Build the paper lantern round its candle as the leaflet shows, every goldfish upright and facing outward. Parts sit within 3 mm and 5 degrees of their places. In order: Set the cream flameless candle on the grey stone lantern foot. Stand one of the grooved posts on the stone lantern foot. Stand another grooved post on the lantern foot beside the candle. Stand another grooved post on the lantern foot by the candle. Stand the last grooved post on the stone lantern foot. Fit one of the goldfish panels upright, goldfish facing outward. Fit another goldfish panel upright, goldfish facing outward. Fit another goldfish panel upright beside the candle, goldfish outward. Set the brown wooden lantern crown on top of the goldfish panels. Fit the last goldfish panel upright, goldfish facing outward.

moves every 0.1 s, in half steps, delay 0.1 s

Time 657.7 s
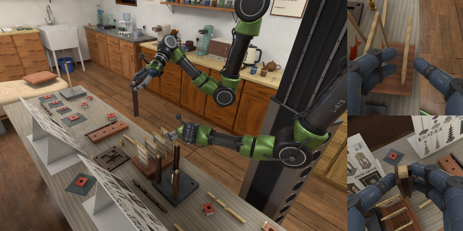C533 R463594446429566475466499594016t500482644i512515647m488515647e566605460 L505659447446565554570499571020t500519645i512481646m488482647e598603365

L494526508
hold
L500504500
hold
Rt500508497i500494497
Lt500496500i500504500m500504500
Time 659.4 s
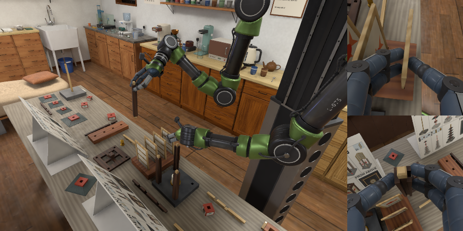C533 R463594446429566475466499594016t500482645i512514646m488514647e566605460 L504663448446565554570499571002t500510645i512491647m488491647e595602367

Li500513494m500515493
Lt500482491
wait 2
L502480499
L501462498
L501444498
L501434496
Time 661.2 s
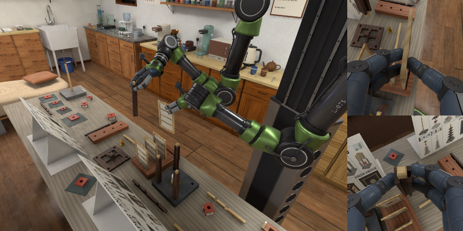C533 R463594446429566475466499594016t500482645i512514646m488514647e566605460 L502616441440565546560500580000t500509644i512491646m488492646e599603364

L471436371498474501500
R505498494 L472444366498474501500
R507502483500496500500 L469448365498472501500
R510506464500492500500 L469450365498472501500
R516512436500486500500 L468450363498472501500
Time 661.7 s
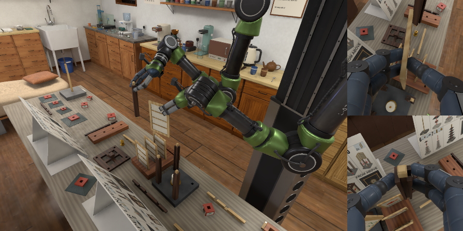C533 R463594444430566474465499594016t500482645i512514647m488515646e566605460 L496603416432565534545501589000t500509644i512491646m488492646e601604360

R521518410500480500500 L468450363498474501500t500483492i500514493
R527524391501474502500 L468448363499474502500
R530526380501472502500 L468448363499474502500
R530526374501470502500 L470448363498472501500
R530526374498470501500 L470448363498472501500
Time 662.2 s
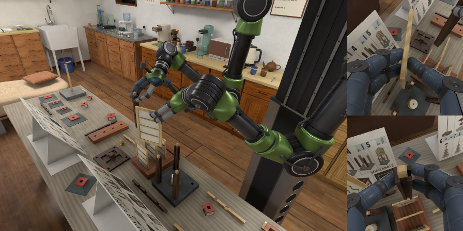C533 R467598426433566465452498588016t500482645i512514647m488515646e569605458 L489594389427565521529501596000t500509645i512491646m488492646e598603357

R530528374498468501500 L469448365498472501500
R530526374498468501500 L469450365498474501500
R530528372500468500500 L467450366498474501500
R530526372500470500500 L469450365496474501500
R529526376500470500500 L469448365496472501500
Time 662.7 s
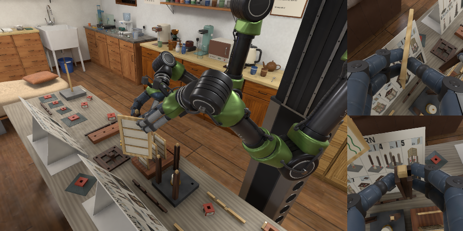C533 R472604401442566452435498576016t500482645i512514647m488515646e569605457 L483584363424565508512502599000t500509645i512491646m488492646e590602352

R527524383498472501500 L469448365498472501500
R523520403498476501500 L470448367498474501500
R519516425498480501500 L471452373498474501500
R513508454 L475458392498478501500
L481466418498482501500
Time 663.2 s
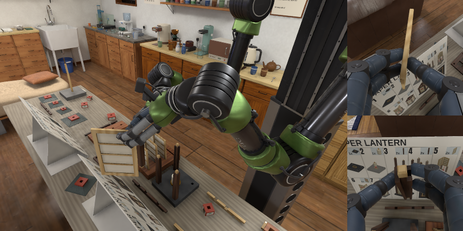C533 R477608381450566443424498564016t500482645i512514647m488515646e565605455 L476575336424565494494503600000t500509645i512491646m488492646e580597344

L490478449
R504498499
hold
hold
hold
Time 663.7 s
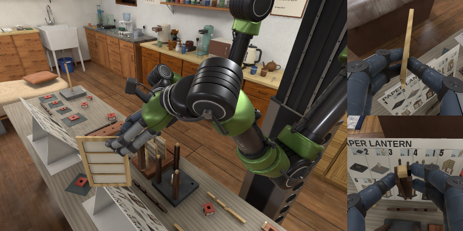C533 R478609379452565442422499563016t500482645i512514647m488515646e564604454 L474571327425565489488504599000t500509645i512491646m488492646e575595340

hold
hold
Ri500493497m500494498 L501498502
R501500504 L501498504
hold
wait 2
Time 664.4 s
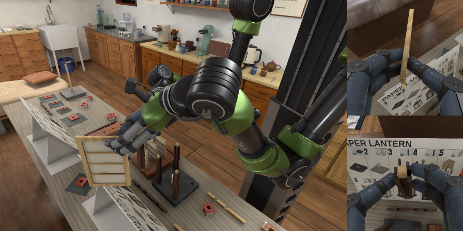C533 R477609379452565442422499563016t500482645i512514647m488515646e564604454 L474571328425565489488504599000t500509645i512491646m488492646e575595340

hold
B500498501
B499494504
R502498501 B497488509
B495481514
B494474519
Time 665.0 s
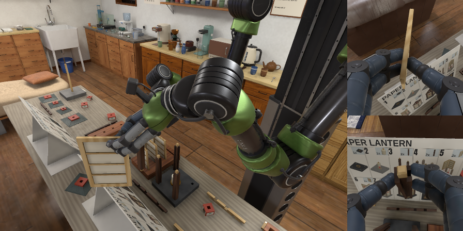C533 R477609379452566441421498562016t500482645i512514647m488515646e563604456 L475571328425565488486503599000t500509645i512491646m488492646e576595342

B494467524
B493461529
Lt500484492m500516492 B491455533
B490450537
B489445541
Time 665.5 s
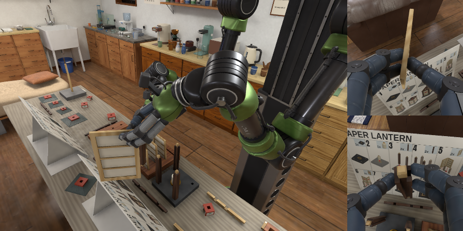C533 R477609386458565437416499554016t500482645i512514647m488515646e556604469 L480571334426565480477504597000t500509645i512491646m488492646e579595356

B489440544
B488436547
B488433549
B488431551
B488428553
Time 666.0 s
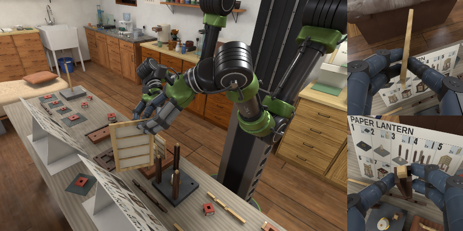C533 R476609396469565431408498539016t500482645i512514647m488515646e541604490 L487571346431565468461504592000t500509645i512491646m488492646e581595382

B487427554
B486426555
B487426554
B487426554
B487427553
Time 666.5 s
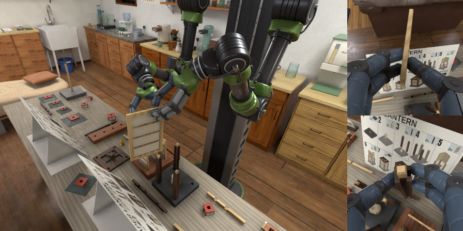C533 R473609407483565426402498521016t500482645i512514647m488515646e518604511 L493571360438565456444504583000t500509645i512491646m488492646e578595413

B487429553
B488431551
B488434548
B489438545
B489443543
